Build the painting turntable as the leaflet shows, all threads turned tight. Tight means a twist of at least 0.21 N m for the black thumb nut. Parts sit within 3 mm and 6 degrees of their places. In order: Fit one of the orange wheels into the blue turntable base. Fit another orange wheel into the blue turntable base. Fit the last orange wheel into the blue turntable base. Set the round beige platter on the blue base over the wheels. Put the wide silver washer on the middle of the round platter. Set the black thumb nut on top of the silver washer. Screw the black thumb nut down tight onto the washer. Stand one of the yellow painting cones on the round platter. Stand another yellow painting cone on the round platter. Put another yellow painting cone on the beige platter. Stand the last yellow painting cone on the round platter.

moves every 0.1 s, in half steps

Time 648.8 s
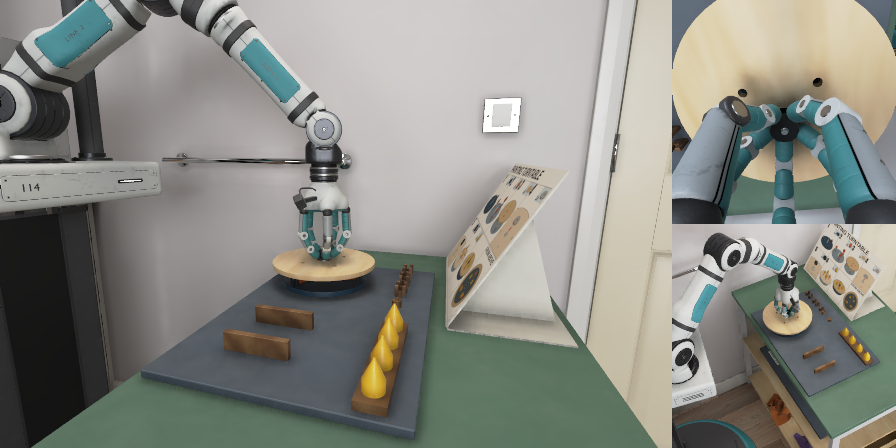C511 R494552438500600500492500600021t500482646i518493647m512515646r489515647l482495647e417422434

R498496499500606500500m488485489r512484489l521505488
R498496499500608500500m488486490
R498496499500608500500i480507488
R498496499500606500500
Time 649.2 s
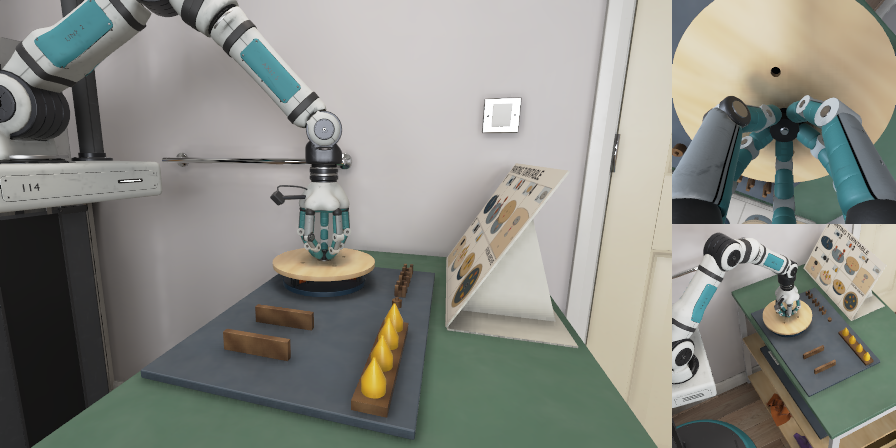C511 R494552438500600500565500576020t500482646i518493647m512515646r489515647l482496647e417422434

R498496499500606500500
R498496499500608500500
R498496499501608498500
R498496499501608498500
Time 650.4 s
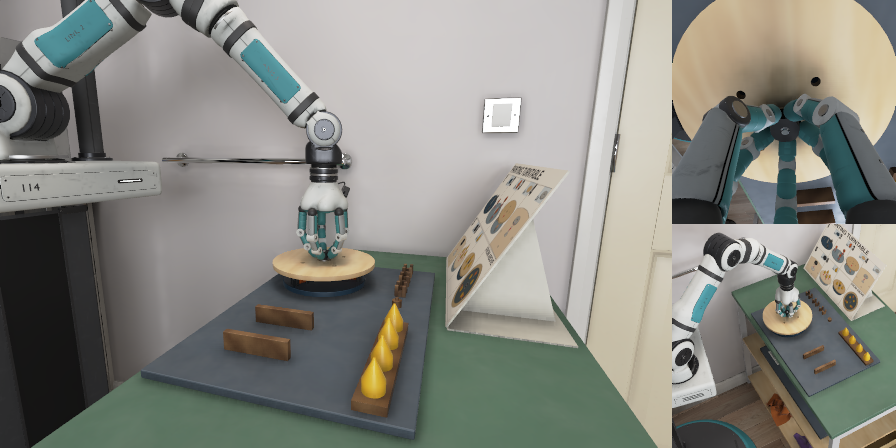C511 R494552439500600500505500400021t500482646i517490647m515512646r493517646l483497647e417422434

R501496498501608498500
R501496498501602498500i482513488m479492489r504481490l520497489
R498494499500564500500i487516490r502478490l522494489
R498494499500524500500i489519490m480494490r498477490l523490488
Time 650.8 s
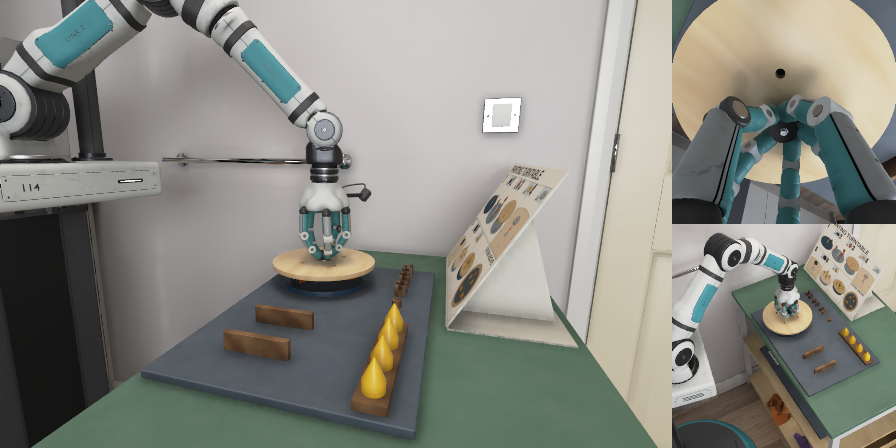C511 R494552439500600500450500413020t500482646i512487646m514511645r497518646l482501646e417422434

Ri491522491m479495491r496476490l524488489
hold
hold
hold
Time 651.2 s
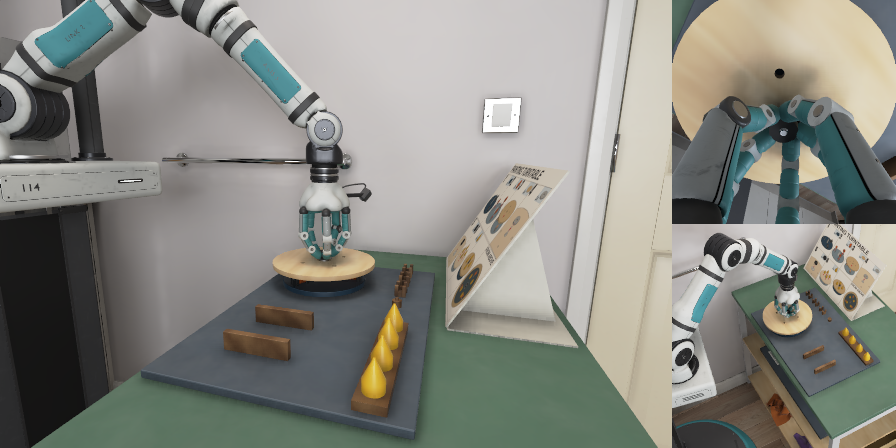C511 R494552438500600501450500413020t500482646i513488646m513512646r496518646l482500647e417422434

R498494499498504499500
R498492499m480494490r497475489l524489487
Rt501513492
hold
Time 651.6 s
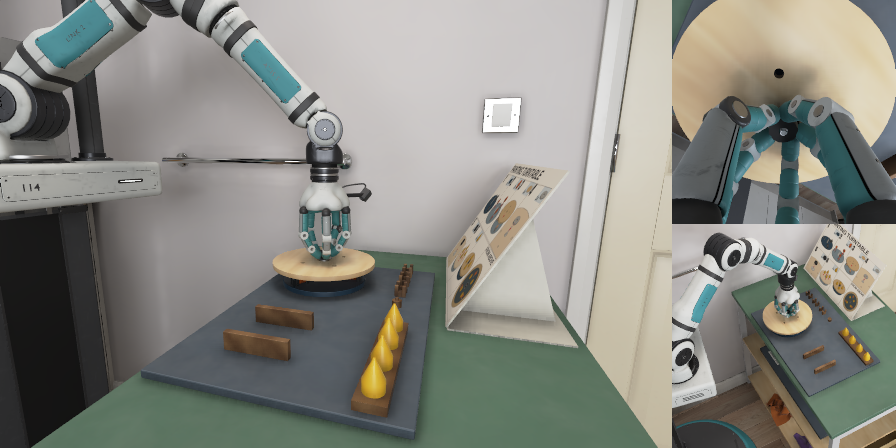C511 R494552438500600500450500413020t500482646i513488646m512513646r495518646l481499647e417422434

hold
Rt500507497i494510496m492495496r500488495l513498495
Rt500500501i499500500m500499500r501500500l500501500
Rt500499500i501500500m501500500r499500500
Rm500501500r499500500l500499500
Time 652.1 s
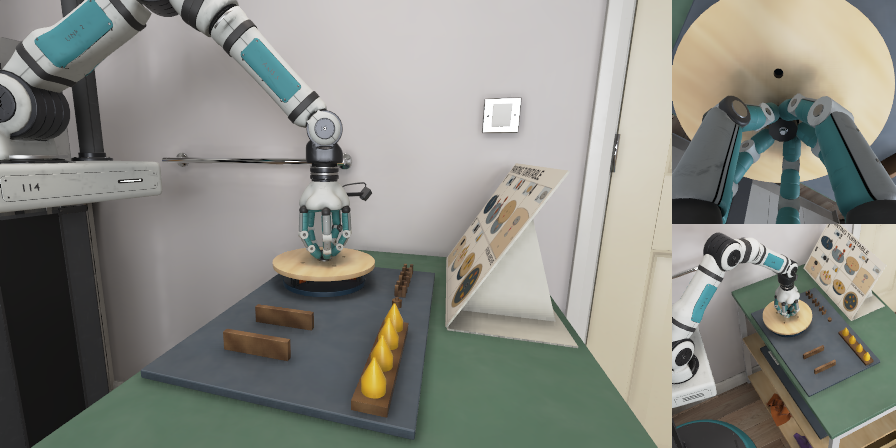C511 R494551438500600500449500414024t500480647i514487647m514514647r495520647l479500648e417422434

Rt500499499i501501499l500498499
Ri501500499m500501499r499500499l500498499
Rt500496500i506499500m502504499r496503499l496497499
Rt500494500i510501500m503506500r492504499l494494499
Rt500496500i509503501m502506501r491502500l496494500
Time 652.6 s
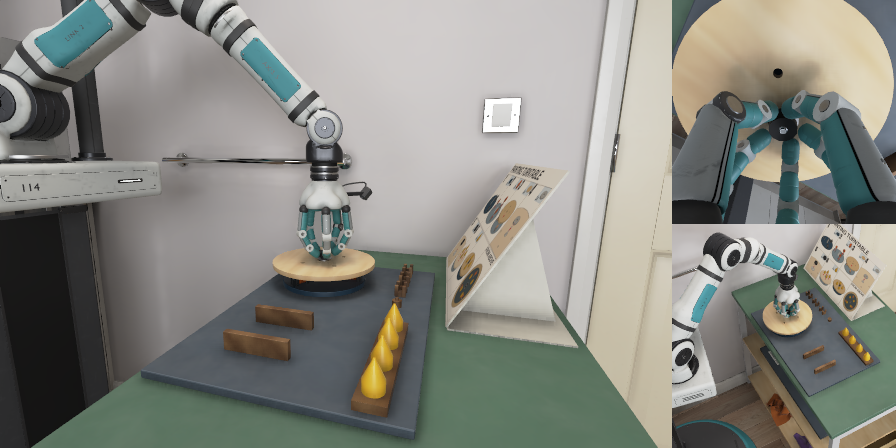C511 R494551438500600500449500414031t500476646i519487646m515517646r492522646l476496646e417422434

Rt500498500i505504501m500504501r494500501l499496500
R496490500
R496474500i501502500r499499500
R499462495r499499500
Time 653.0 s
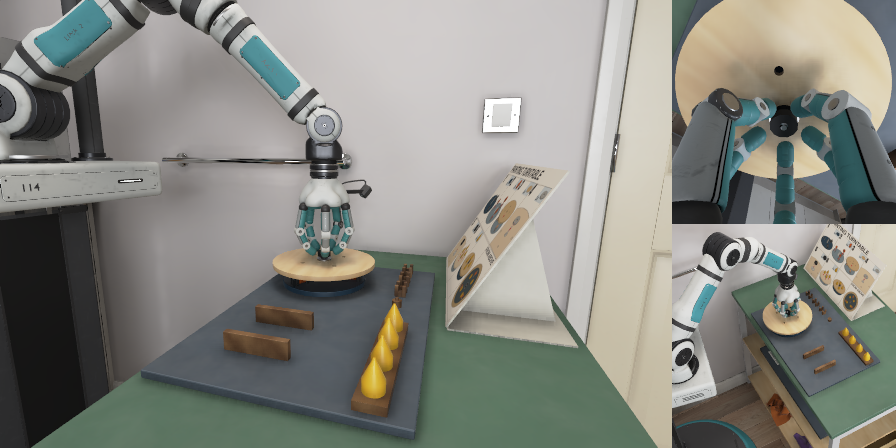C511 R494549439500600500449500414036t500474646i524491647m515521647r485522647l475492647e416421434

R503464486500498500500
R514472467500496500500
R529480438500492500500
R541488413500490500500
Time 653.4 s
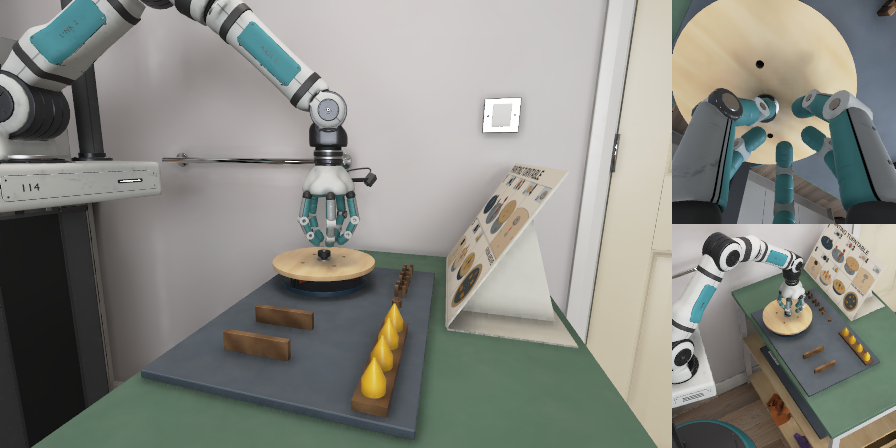C511 R498543431500600500452500413036t500474646i525492647m515521647r485522647l475492646e415420430

R549492394500488500500
R554496386500486500500
R555498384500484500500
R554500386500484500500
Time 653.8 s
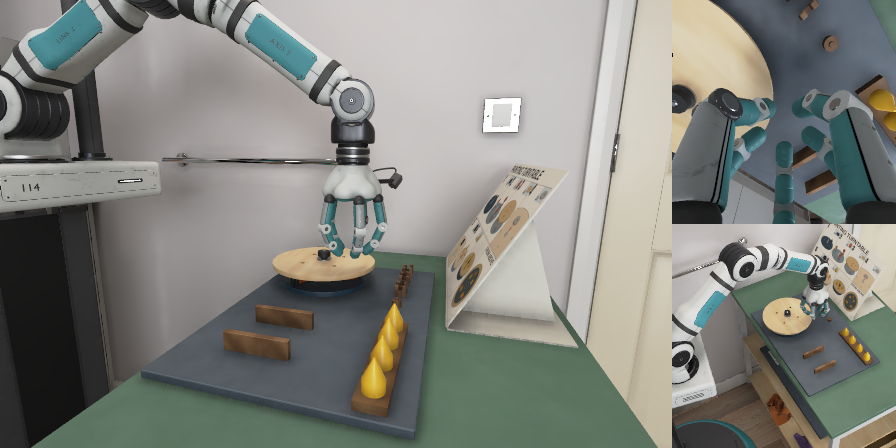C511 R509542407499600500461500408036t500474646i525492647m515521647r485522647l475492646e421429420

R553502387499486497500
R549510394499488497500
R546520404498488499500
R536528426498490499500
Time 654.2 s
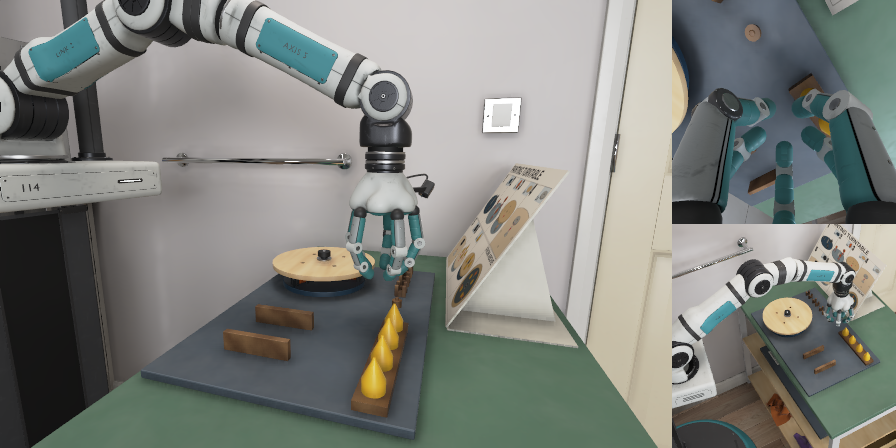C511 R520545384500600500470500405036t500474646i525492647m515521647r485522647l475492646e428445409

R519532458
R505524482
R500510496
hold
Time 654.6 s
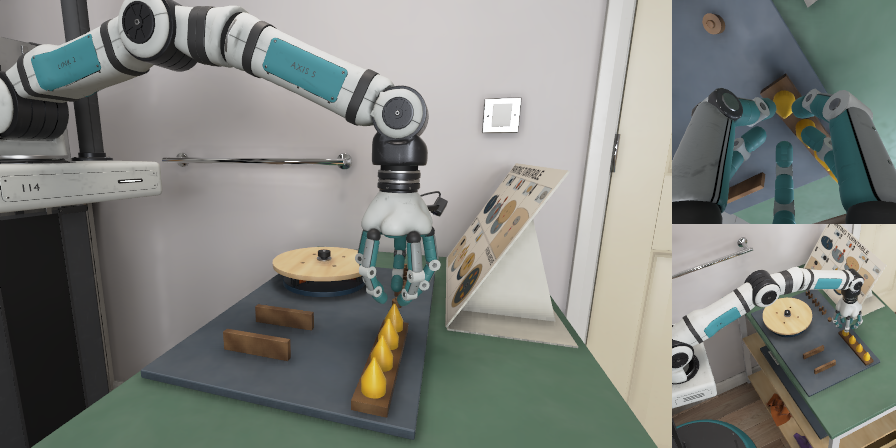C511 R523550379500600500472500404036t500474646i525492647m515521647r485522647l475492646e430453406

hold
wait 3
R496500500
hold
hold
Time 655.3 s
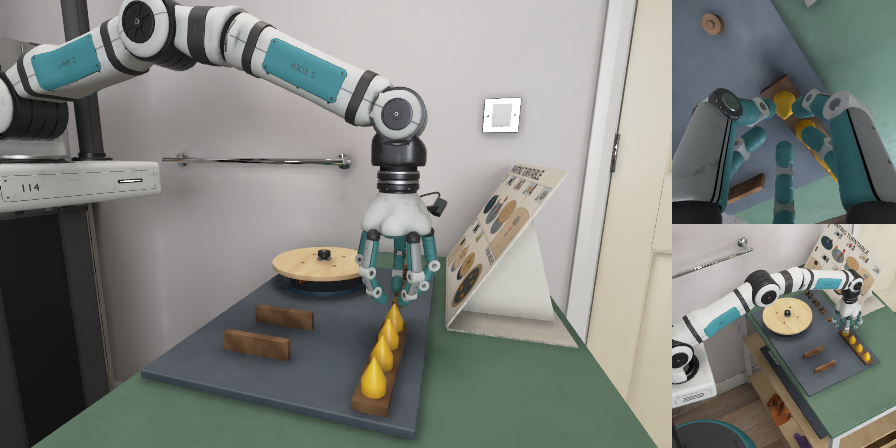C511 R523551379500600500472500404036t500474646i525492647m515521647r485522647l475492646e430453406

hold
R498510499
R498526499
R498538499
R498542499500498500500
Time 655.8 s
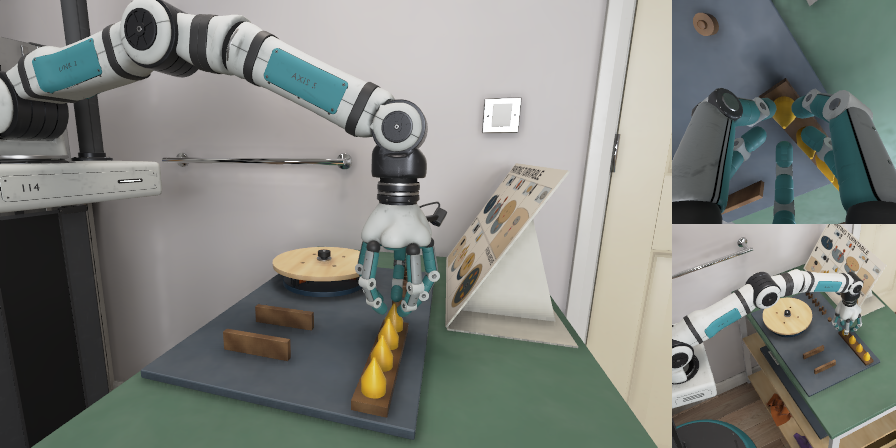C511 R523556379500600500472500404036t500474646i525492647m515521647r485522647l475492646e431456406

R498534499
R496524500
hold
R496502500
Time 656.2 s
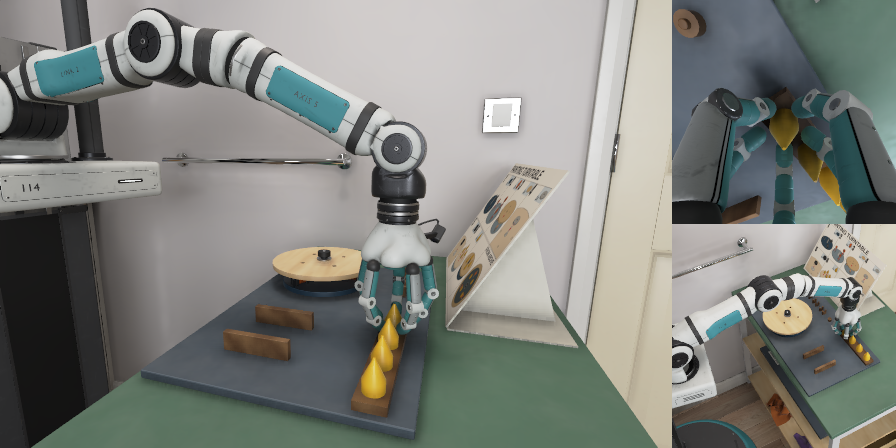C511 R523562379500600500473500404036t500474646i525492647m515521647r485522647l475492646e432460405

R498498499
hold
hold
Rt500501500i498501500m499499500r501498500l502500500
Rt500505500i495502500m497496500r503496500l505501500
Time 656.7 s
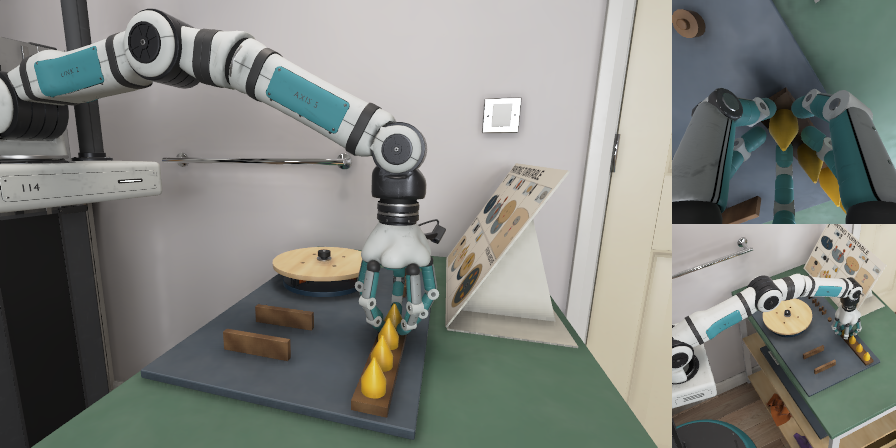C511 R523562379500600500473500404035t500474646i524492647m515521647r485521647l475492646e432460405

Rr503496500
Rt500505500i495502500m497496500r503496500l505502500
Rt500505500i495502500m497496500r503496500l505502500
Rt500499500i495502500m497496500r503495500l505502500
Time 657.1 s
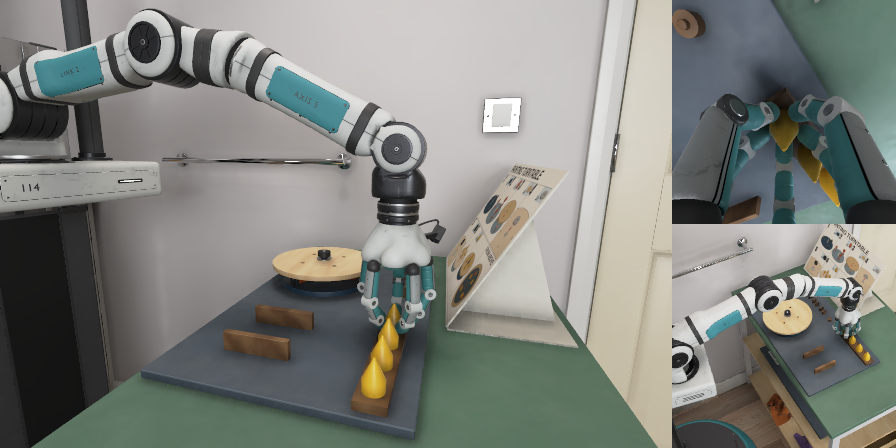C511 R523562379500600500473500404025t500480647i520494647m512517647r488517647l480494647e432460405

Rt500502499i496501498m498496498r503496498l504501498
Rt500507496i490503494m494492494r506492494l509503494
Rt500512494i485505490m491488491r509488491l514505491
Rl515505491
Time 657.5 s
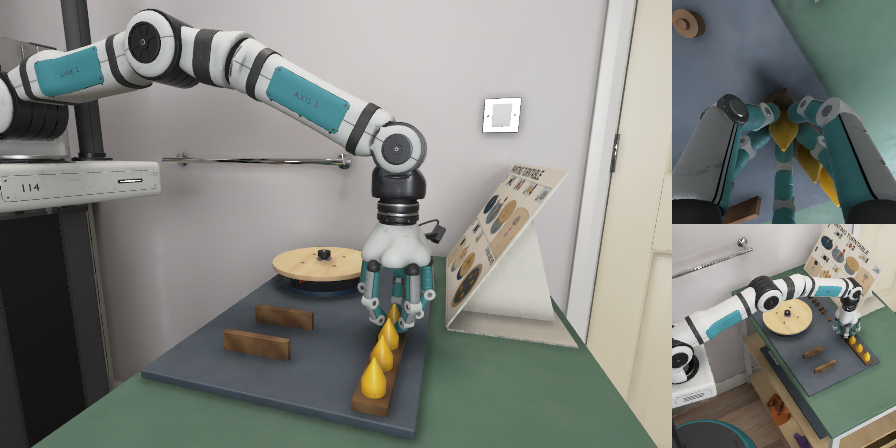C511 R523562379500600500473500404023t500480646i518494647m511516646r488516646l481494646e432460405

R497496501r509488492l514505492
R497486501
R497472501
R495456501
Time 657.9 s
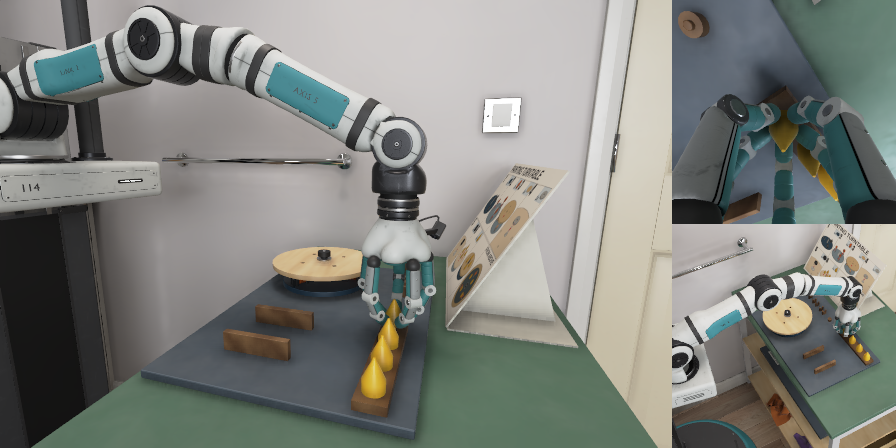C511 R523559379500600500473500404022t500481646i518494646m511516646r488516646l481494646e432458405

R492444507500502500500
R483430525500506500500
R472426549502510501500
R459442576502514501500
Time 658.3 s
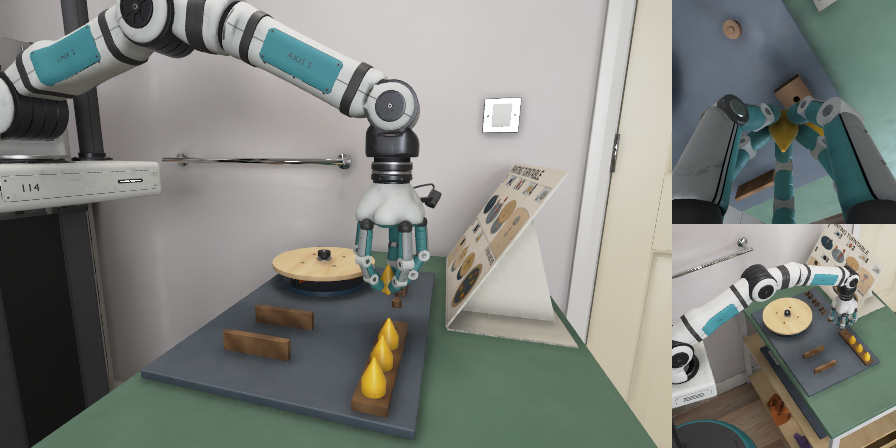C511 R520546384500600500469500405022t500481646i518494646m511516646r488516646l481494646e428445409

R448468595500518500500
R444488606500520500500
R443494608500522500500
R444498606502522501500
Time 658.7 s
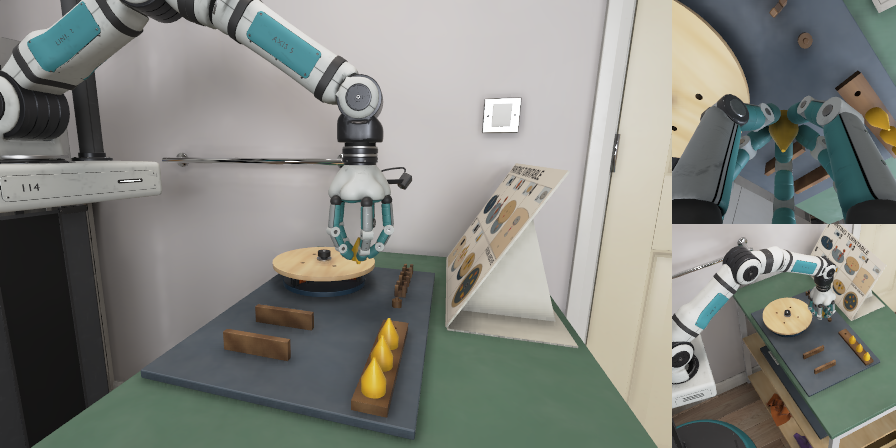C511 R509542407500600500455500411022t500481646i518494646m511516646r488516646l481494646e421428419

R442498605502520501500
R441498607502520501500
R443496608500520500500
R445498604500520500500
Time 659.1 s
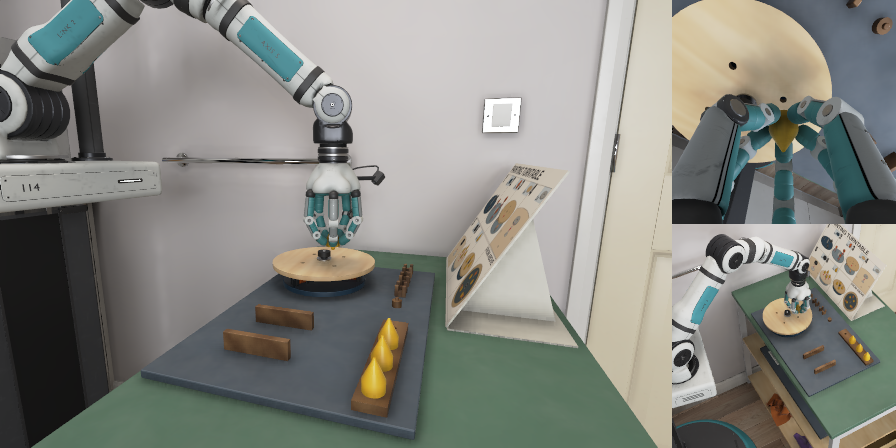C511 R498542430500600500442500418022t500481646i518494646m511516646r488516646l481494646e415419430

R447502596502520501500i486503492m493488492
R455508578502516501500
R466512559502512501500
R481518533
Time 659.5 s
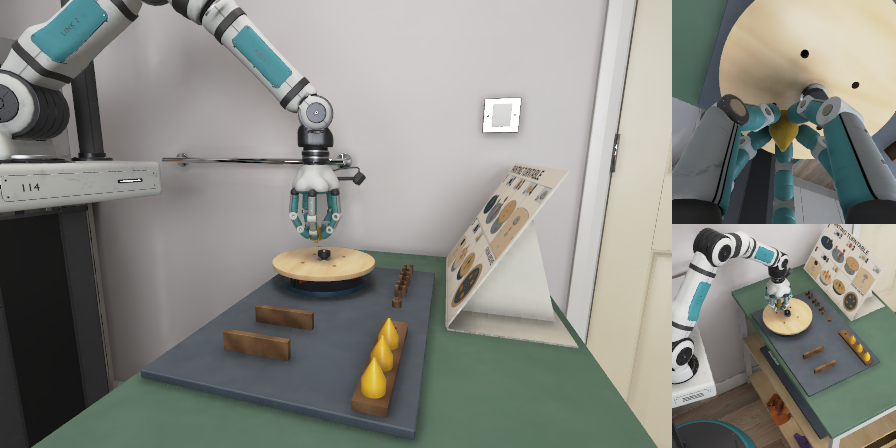C511 R489544448500600500433500426022t500481646i518494646m511515646r489516646l481494646e411416438

R493520512
R497514501
hold
hold
hold
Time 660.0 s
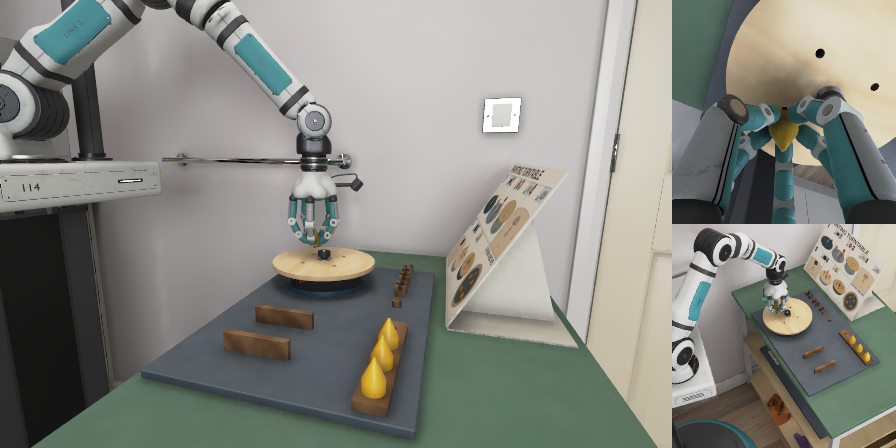C511 R488547450500600500432500427022t500481646i518494646m511515646r489516646l481494646e412417439

hold
R497508498
R497518498
R497520498
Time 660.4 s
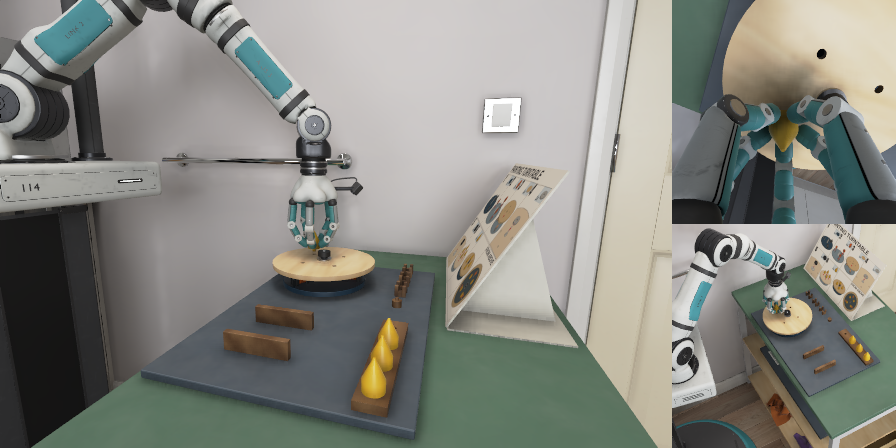C511 R488550449500600500432500427022t500481646i518494646m511515646r489516646l481494646e413418439

R498516499
R498508499
hold
Rm493489494
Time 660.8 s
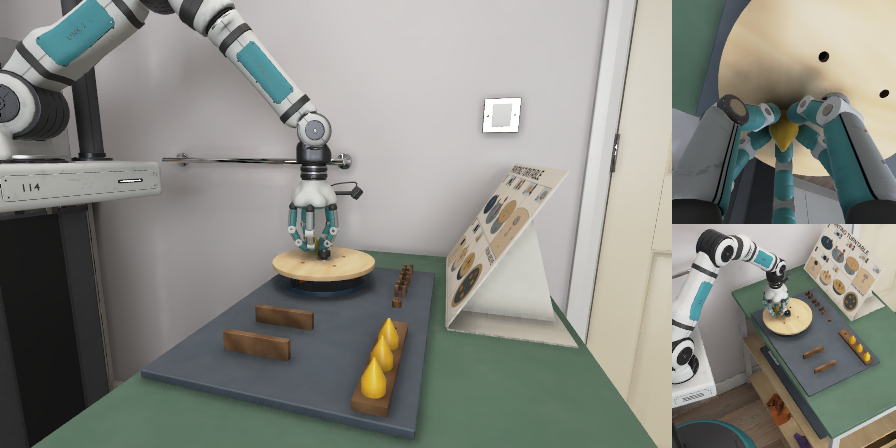C511 R488551449500600500432500427022t500481646i518494646m511515646r489516646l481494646e414419439

hold
R498498499t500508496i489503495m494492495r507491494l511504494
R498502499t500503498i496501498m498497498r502497498l504501498
R498506499t500499500i501500500m500500499r499500500l499500500
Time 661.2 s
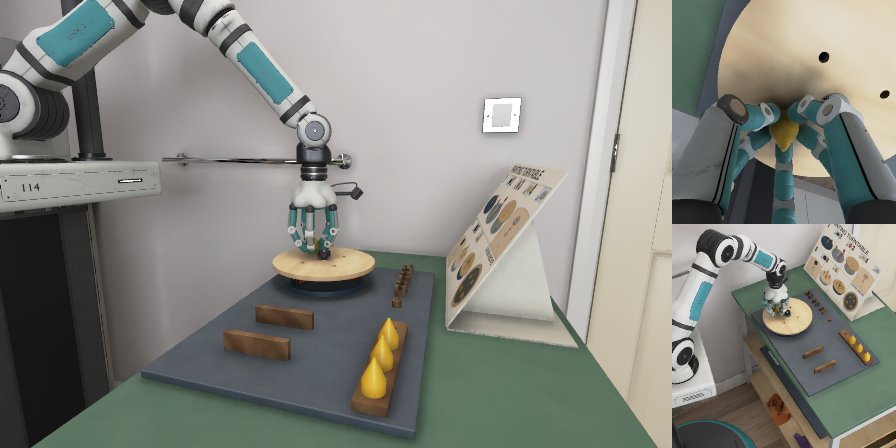C511 R488552449500600500432500427024t500480646i519494647m512516646r488516646l481493646e414419439

Rm500500499
Rt500499500r500501500l499500500
Rt500499500i501500500m500501500r500501500
Rt500497500i503499500m502502500r498502500l497499500
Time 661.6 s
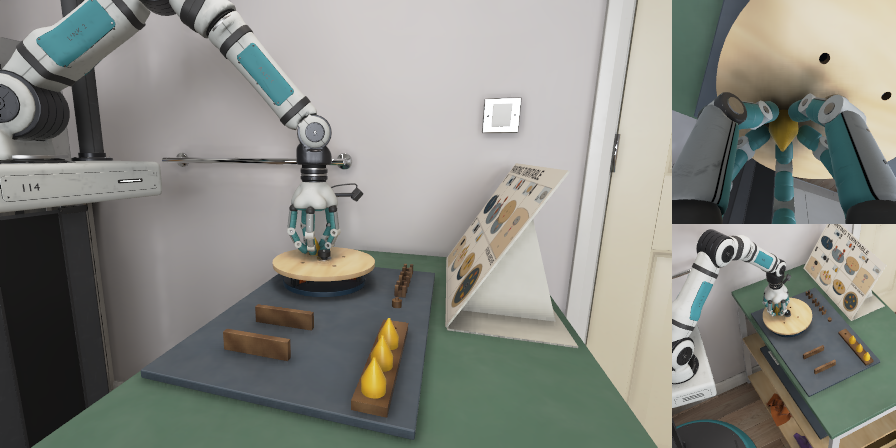C511 R488553449500600500432500427027t500478646i520493647m512517646r487518647l479493647e414420439

Rt500497500i504498500m503503500r498503500
R496496500m502502500
R496482500t500498500i502499500m501502501r499502500l498499500
R498468499r499501500
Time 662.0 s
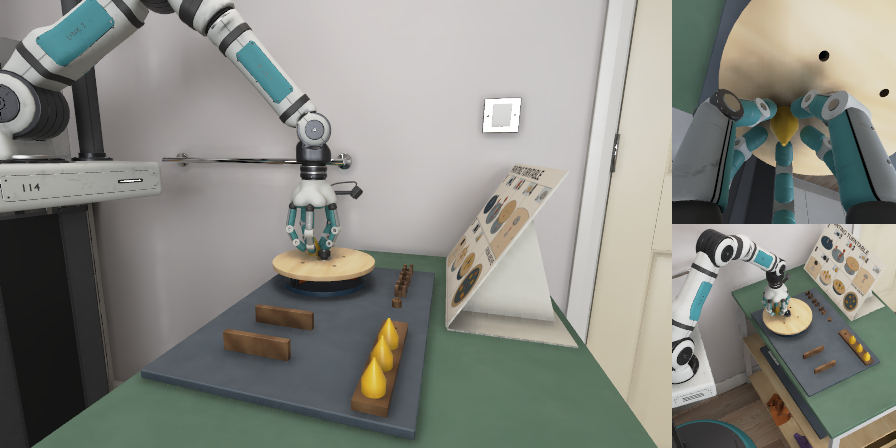C511 R488550449500600500432500427034t500475646i524492647m515520646r485520647l476492647e414419439

R498456499i501500500l499500500
R498452496m500501500
R502460485500498500500
R508474470500496500500
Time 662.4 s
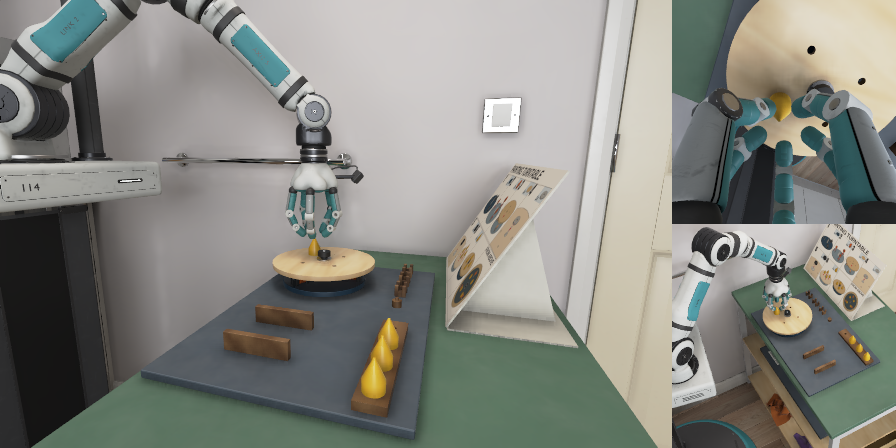C511 R489542447500600500433500426035t500474646i524492647m515521647r485521647l476492647e410415438

R520482445500490500500
R530486420500486500500
R537492399500484500500
R540494389500482500500
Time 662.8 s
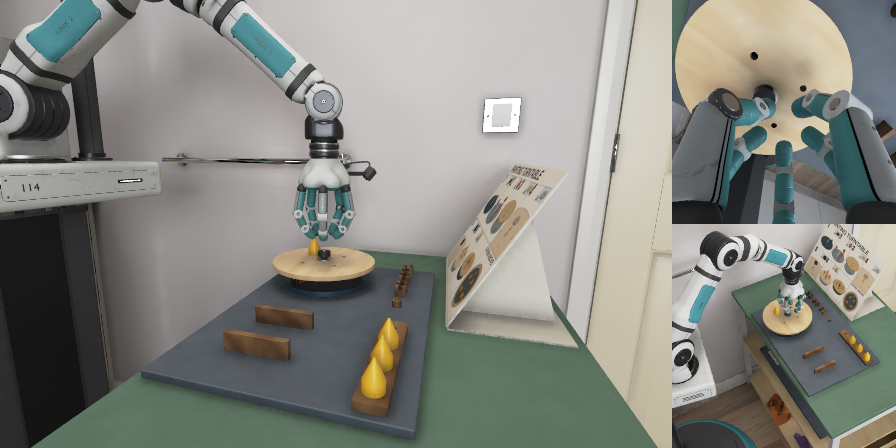C511 R496540429500600501441500419035t500474646i524492647m515521647r485521647l476492647e412417431

R542496386500482500500
R542496386498482499500
R542498386498482499500
R542498386499482497500
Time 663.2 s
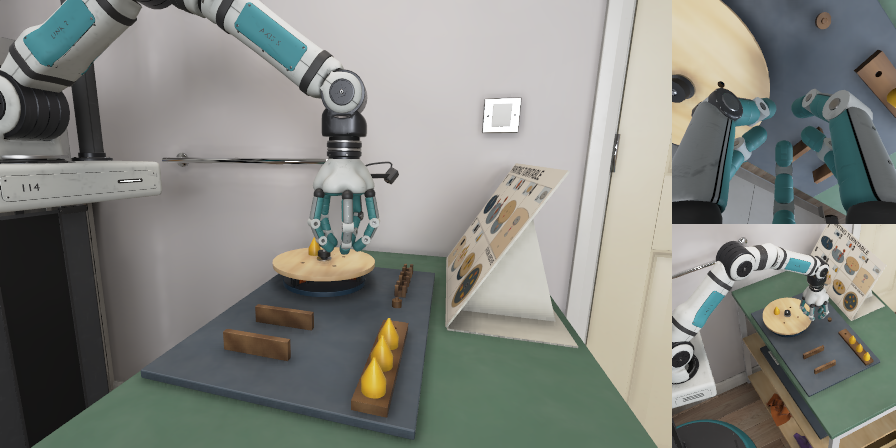C511 R505540404500600501453500412035t500474646i524492647m515521647r485521647l476492647e418424420

R541500385499482497500
R540502387498482499500
R539508391498482499500
R539516396500482500500
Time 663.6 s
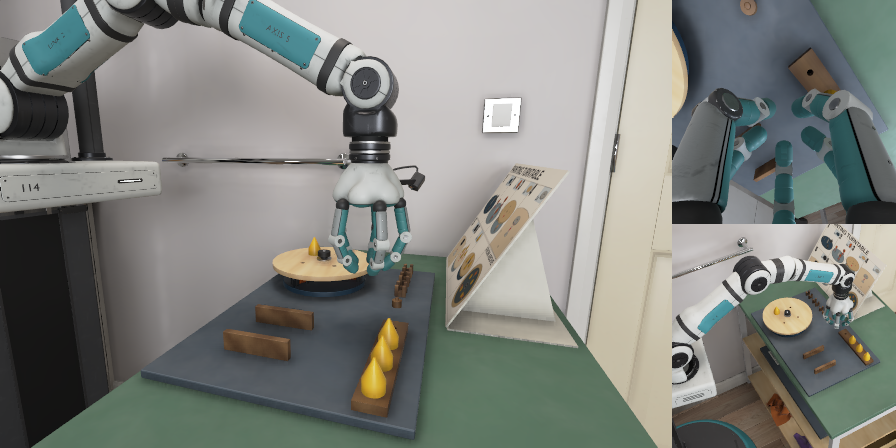C511 R514541380500600500465500406035t500474646i524492647m515521647r485521647l476492647e423435408

R535526407500484500500
R528536424498488499500
R515538453499492497500
R505534480
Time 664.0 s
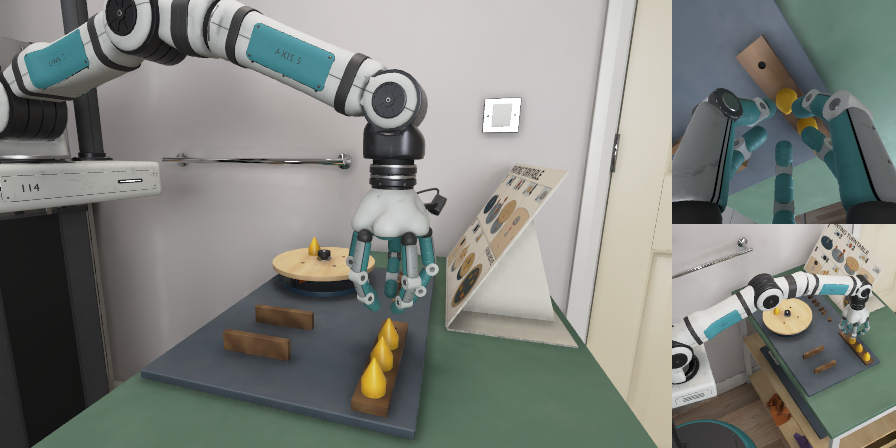C511 R519549366500600501473501404035t500474646i525492647m515521647r485521647l476492647e428452400

R499518495
R499504497498500499500
R498498499
hold
R497500501
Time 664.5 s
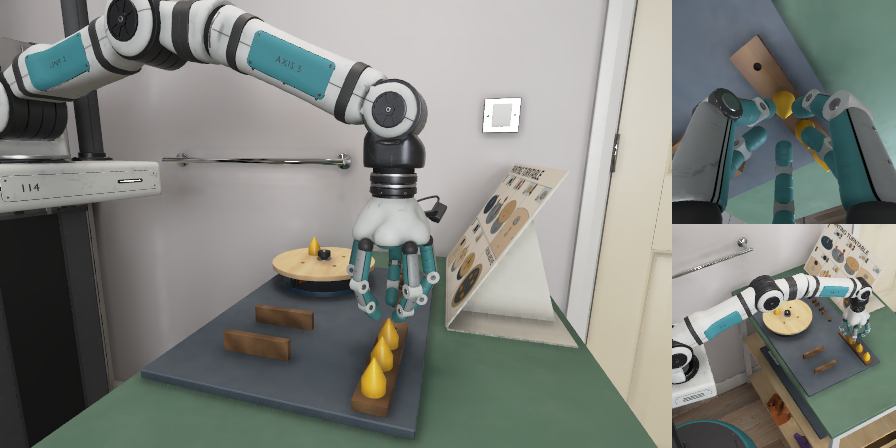C511 R519551366500600500473500404035t500474646i525492647m515521647r485521647l476492647e429454400

R497510501500506500500
R497522501500510500500
R498536499500508500500
R498542499
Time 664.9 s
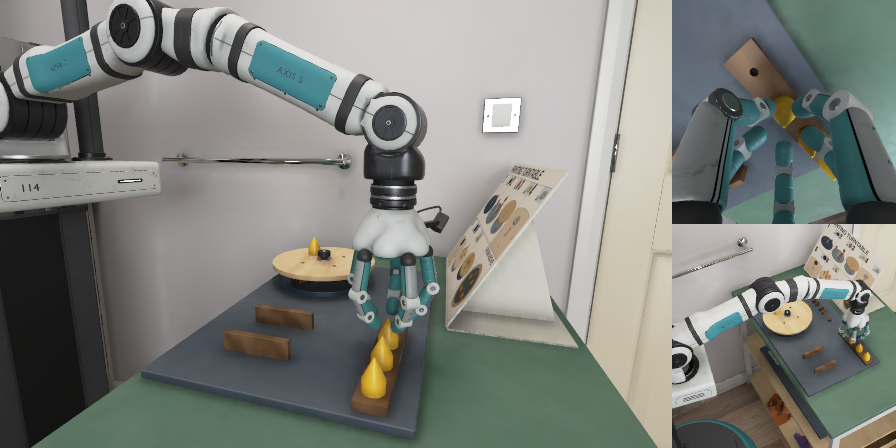C511 R519556366500600500468500405035t500474646i525492647m515521647r485521647l476492647e429457400

R497536501
R498522499
R496510500
R496502500
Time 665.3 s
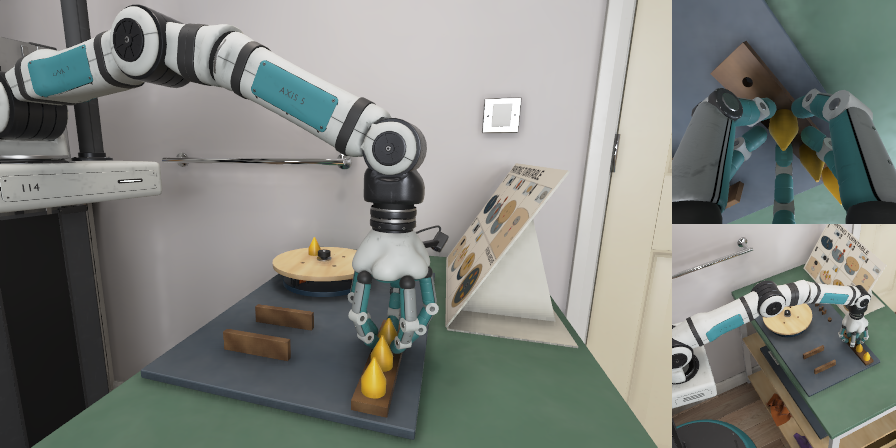C511 R519562366500600500468500405035t500474646i525492647m515521647r485521647l476492647e430461399

hold
hold
Rt500501500i498501500m499499500r501498500l502501500
Rt500505500i495502500m497496500r503496500l505502500
Rr503496500
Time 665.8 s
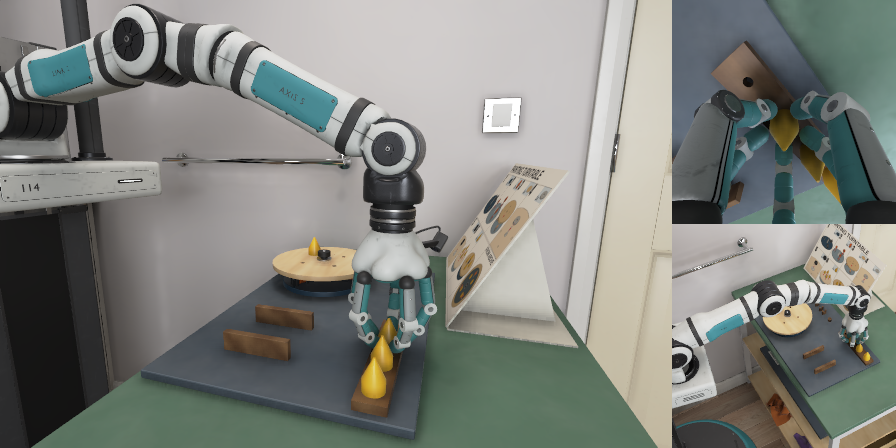C511 R519562366500600500468500405030t500477647i522493647m513519647r486518647l478493647e430461399

Rt500505500i495502500m497496500r503496500l505501500
Rt500505500i495502500m497496500r503496500l505501500
Rt500501500i499501500m500499500r501499500l501500500
Rt500504497i493502496m496494496r504494496l506502496
Rt500508495i488504493m493490493r508489493l512504493
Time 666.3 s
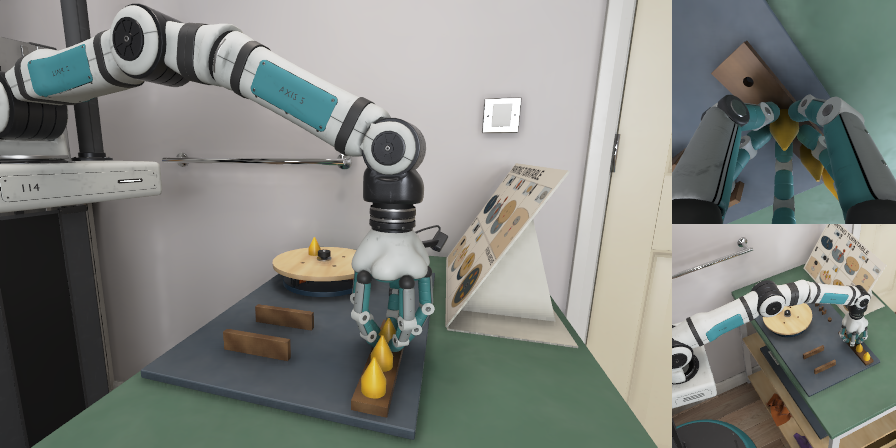C511 R519562366500600500468500405025t500480647i519494647m512517647r488516647l481494647e430461399

R498496499t500511494i484505491m491487491r510487491l515505491
R498484499t500510495
R497472501i486505492m492489493
R495458504
